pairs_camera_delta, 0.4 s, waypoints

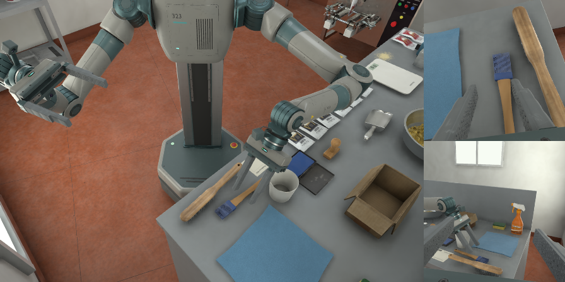R -308 -97 713, 91 35 -22, -42 74 -52, 128. L 98 155 876, -41 86 32, -67 -52 53, 55. Camera 815, 0 -66 -75

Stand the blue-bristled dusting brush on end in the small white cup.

R: position x=+0 y=+0 z=+0 rotation rx=-0.1 ry=+0.0 rz=+0.0 | L: position x=+3 y=-6 z=+25 rotation rx=+5.5 ry=+4.1 rz=-4.3 grip=-11
